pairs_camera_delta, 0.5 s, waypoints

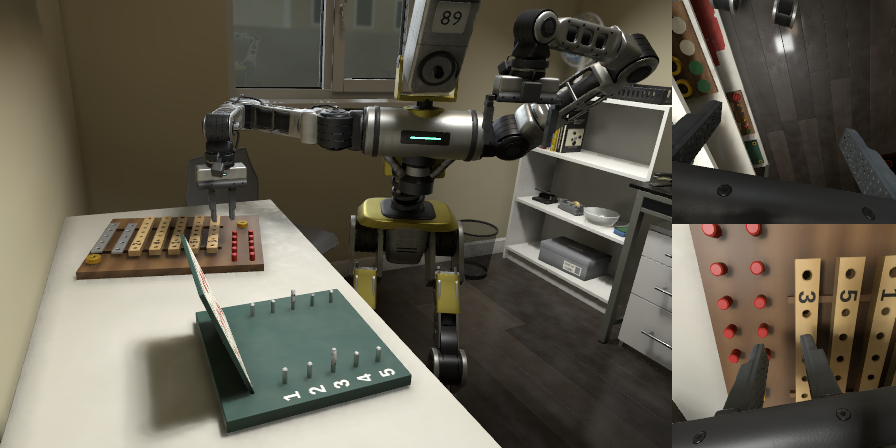R -271 -21 1155, -4 94 35, -93 10 -36, 31. L 362 -170 969, -4 94 35, 100 5 -2, 110. Base. Camera 486, 4 -94 -35

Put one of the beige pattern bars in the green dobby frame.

R: position x=-32 y=+1 z=+35 rotation rx=-0.5 ry=+10.0 rz=+4.1 | L: position x=+0 y=+0 z=+1 | base forward=+0 left=+0 turn_left=+0.0
